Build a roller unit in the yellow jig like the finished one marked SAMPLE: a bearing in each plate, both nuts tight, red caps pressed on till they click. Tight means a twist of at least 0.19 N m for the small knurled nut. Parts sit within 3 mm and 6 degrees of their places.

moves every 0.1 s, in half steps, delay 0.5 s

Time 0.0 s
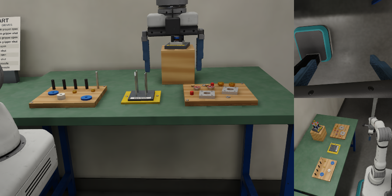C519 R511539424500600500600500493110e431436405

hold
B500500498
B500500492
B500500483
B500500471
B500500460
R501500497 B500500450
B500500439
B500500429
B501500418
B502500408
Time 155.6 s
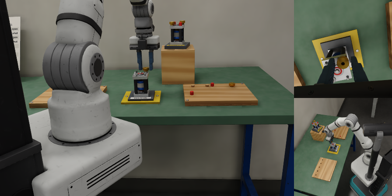C519 R493565539500600501598500479032e471448469

R500500500499462498500
R500500500500506500500
hold
hold
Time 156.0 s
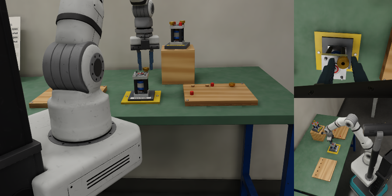C519 R493565539499600501600500509032e471448469

hold
hold
hold
hold
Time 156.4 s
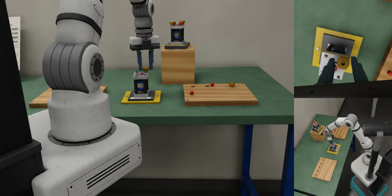C519 R493565539499600501598500518032e471448469

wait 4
R500498500500488500500
R500498500500464500500
R500500500500438500500
R499500498500414500500
R499500498500400500500
R499498498500394500500
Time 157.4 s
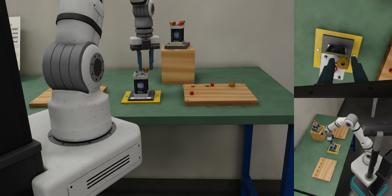C519 R493565539499600501598501518032e471448469

R500498500500394500500
R500500500502394499500
R502500499502394499500
R502498499500394500500
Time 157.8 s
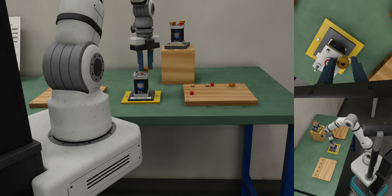C519 R493565539499600501570501571032e471448469

R500498500500394500500
R500500500500394500500
R499500498501404497500
R499500498502424499500
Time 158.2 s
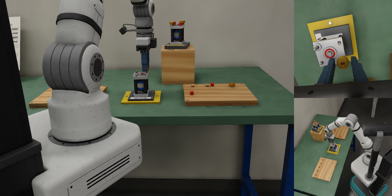C519 R493565539499600500509500600032e471448469

R499498498500450500467
R500498500500478500500
hold
R500500500
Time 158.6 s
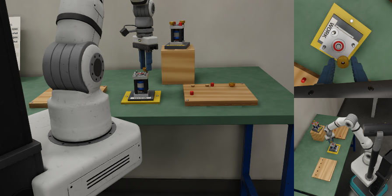C519 R493565539499600499437500578032e471448470

R500500500500500500500
hold
R500500500500514500500
R500500500500540500500
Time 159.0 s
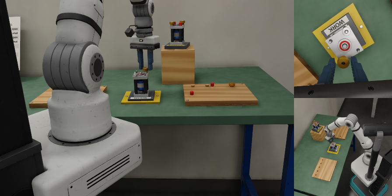C519 R493564538500600500416500555025e471448469

R500500500500570500500
R500500500500598500500
R500500500500614500500
R502500499500620500500
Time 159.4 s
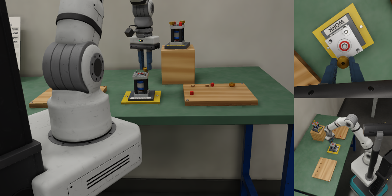C519 R493564538500600500417500556024e471448469

R502500499502620499500
R502500499502620499500
R502500499500618500500
R502500499500618500500
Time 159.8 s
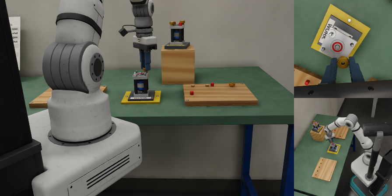C519 R493565539499600500461500592024e471448469

R502500499500620500500
R502500499500620500500
R501500497500620500500
R501500497500620500500
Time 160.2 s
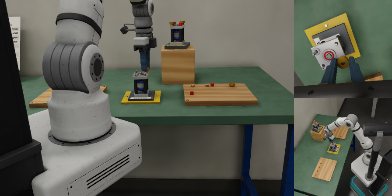C519 R493565539500600500547500588024e471448469

R501500497500620500500
R501500497500618500500
R501500497500618500500
R499500498500620500500
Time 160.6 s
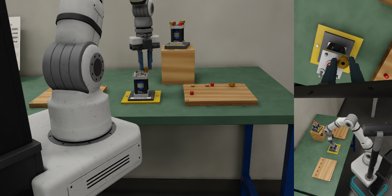C519 R493565539500600500600500510024e471448469

R499500498500620500500
R499500498500620500500
R499500498500620500500
R499500498500620500500
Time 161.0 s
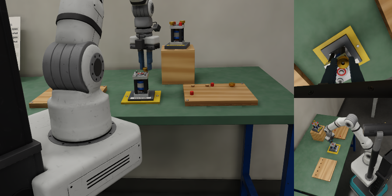C519 R493565539500600500578500438024e471448469

R499500498500620500500
R499500498500620500500
R499500498500618500500
R500500500500618500500
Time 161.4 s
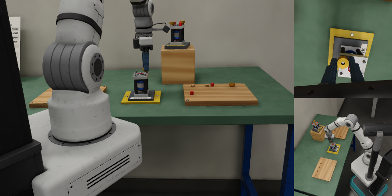C519 R493565539500600500490500400024e471448470

R500500500500608500500
R500500500499588498500
R500500500499558498500
R500500500500526500500
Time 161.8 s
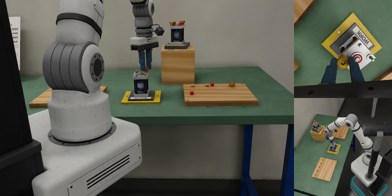C519 R493565539500600499423499436024e471448470

hold
hold
R500500500502500499515
R500500500502500499508
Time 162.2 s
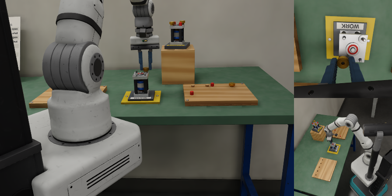C519 R493565538499600499400499502024e471448470

hold
hold
R500500500500494500500
R500500500500472500500
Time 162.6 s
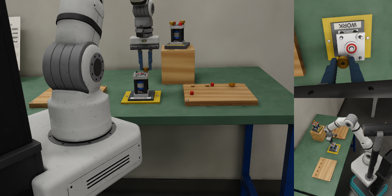C519 R493565538499600499400499508024e471448470

R500500500500446500500
R500500500500414500500
R500498500500392500500
R500498500499382498500
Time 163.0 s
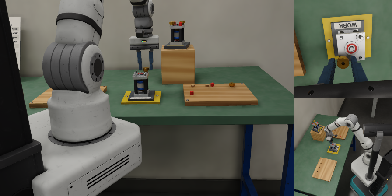C519 R493565538500600500400500508032e471448469

R500500500499380498500
R500500500498380501500
R500500500498382501500
R500500500500382500500
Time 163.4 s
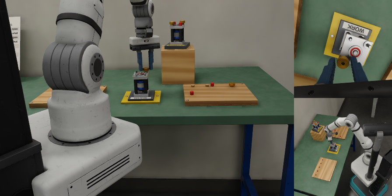C519 R493565538500600500413500451032e471448470

R499500498500380500500
R500498500500380500500
R500500500500380500500
R500500500500380500500
